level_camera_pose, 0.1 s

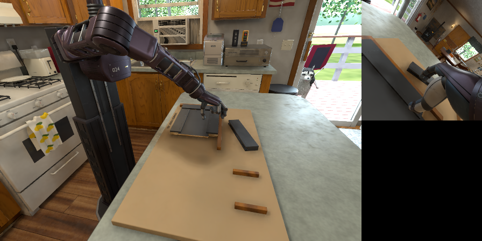R 119 320 614, 11 99 -1, 99 -11 -5, 60, tips 13 3 105, 20 75 106, 6 76 105, -9 34 55, -18 33 50. Base. Camera 400, -2 48 88, 100 3 0
R530580403511599499599489495060t500500500i500500500m500500500r500500500l500500500 B500500500

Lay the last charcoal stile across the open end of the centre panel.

R543580397506600500600494501060
